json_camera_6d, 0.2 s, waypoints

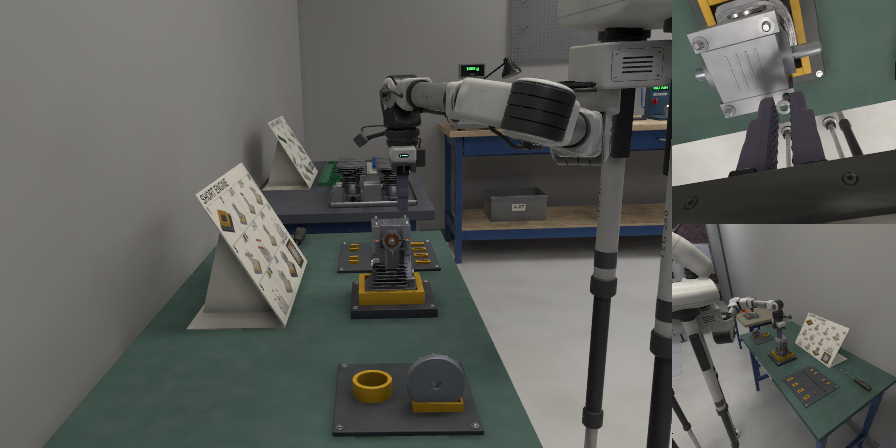R 137 -42 1275, 4 97 24, 5 -25 97, 11. Base. Camera 1290, -4 -97 -23
{"arm": {"position": [0.137, -0.042, 1.275], "rotation": [-0.998, 0.021, 0.061, 0.054, -0.245, 0.968], "gripper": 0.011}, "base": [0.000, 0.000, 0.000]}

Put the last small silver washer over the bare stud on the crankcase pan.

{"arm": {"position": [0.138, -0.038, 1.276], "rotation": [-0.998, 0.022, 0.060, 0.053, -0.246, 0.968], "gripper": 0.009}, "base": [0.000, 0.000, 0.000]}
